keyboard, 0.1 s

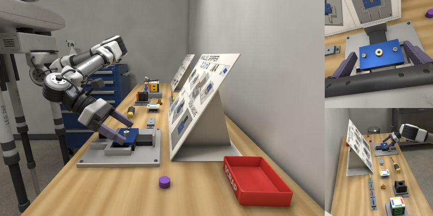R -112 214 501, 81 59 -2, -1 -1 -100, 110. Base. Camera 1065, 0 28 96, 100 1 0

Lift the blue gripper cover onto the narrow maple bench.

> w1
